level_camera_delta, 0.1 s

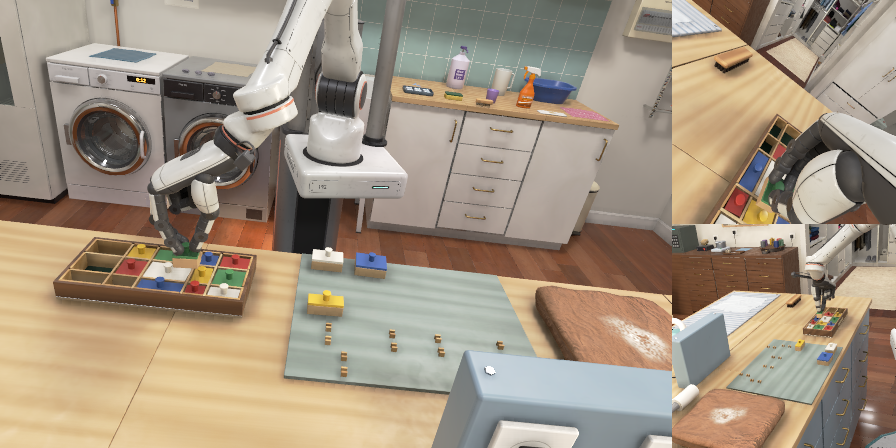R -214 463 722, 2 100 0, -100 2 -1, 4, tips 21 51 176, 34 77 178, 9 76 177, -14 60 80, -31 59 72. Base. Camera 579, 6 48 88, 99 -12 0

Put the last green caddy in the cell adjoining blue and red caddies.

R447501486499501502496t502516495i498490497m499495497r500500500l501500500 B500500500
